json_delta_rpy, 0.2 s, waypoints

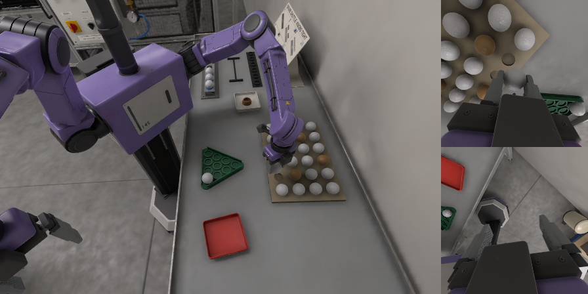R 407 -421 1224, 0 0 -100, 0 -100 0, 94. L 553 157 966, 0 0 -100, -37 -93 0, 41. Base. Camera 704 -244 1623, -44 41 -80, 74 67 -7

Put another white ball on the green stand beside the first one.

{"right": {"position": {"x": -0.3, "y": -0.4, "z": 0.2}}, "left": {"position": {"x": -35.9, "y": -27.8, "z": 9.9}, "rotation": {"roll": 0.0, "pitch": 0.0, "yaw": -12.0}, "grip": 0.02}, "base": {"forward": 0.5, "left": 0.0, "turn_left": 0.0}}
